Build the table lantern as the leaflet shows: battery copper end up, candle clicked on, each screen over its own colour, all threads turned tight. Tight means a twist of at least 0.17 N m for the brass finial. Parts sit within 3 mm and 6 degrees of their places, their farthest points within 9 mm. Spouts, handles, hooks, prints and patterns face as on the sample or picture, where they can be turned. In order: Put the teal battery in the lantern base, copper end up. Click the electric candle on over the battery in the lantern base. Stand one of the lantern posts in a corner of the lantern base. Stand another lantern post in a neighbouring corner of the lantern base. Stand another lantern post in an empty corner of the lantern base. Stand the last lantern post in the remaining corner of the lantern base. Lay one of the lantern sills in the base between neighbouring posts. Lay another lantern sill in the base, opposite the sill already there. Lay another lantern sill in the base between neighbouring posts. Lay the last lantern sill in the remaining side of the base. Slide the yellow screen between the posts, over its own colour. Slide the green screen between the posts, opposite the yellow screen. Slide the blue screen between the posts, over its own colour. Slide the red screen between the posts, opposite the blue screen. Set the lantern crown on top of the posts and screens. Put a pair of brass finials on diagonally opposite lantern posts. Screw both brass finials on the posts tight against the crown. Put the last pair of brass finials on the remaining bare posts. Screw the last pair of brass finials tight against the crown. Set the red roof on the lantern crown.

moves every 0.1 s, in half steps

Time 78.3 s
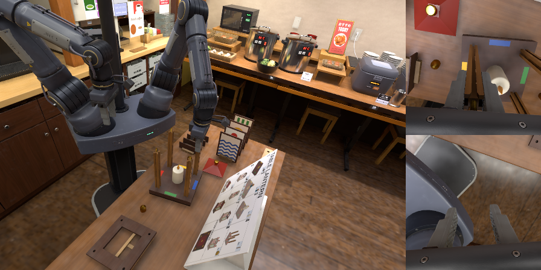C538 R429619411501600500495500400042e357531420 L511649418500600500474500403018e493535469

L499502502
L498500501
hold
L499498502500500500500
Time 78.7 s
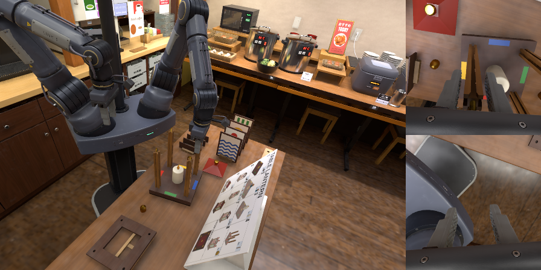C538 R429618411501600500495500400042e356531421 L511649417500600499474499403031e494535470

hold
L499494502
L499482502
L499468502
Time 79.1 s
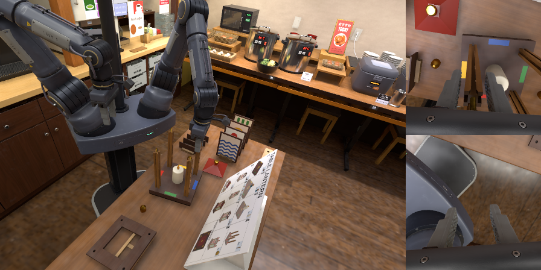C538 R429618411501600500495500400042e356531421 L511647417500600500474500403031e493534471

L499452504
L498442501
L498436501
L499436502
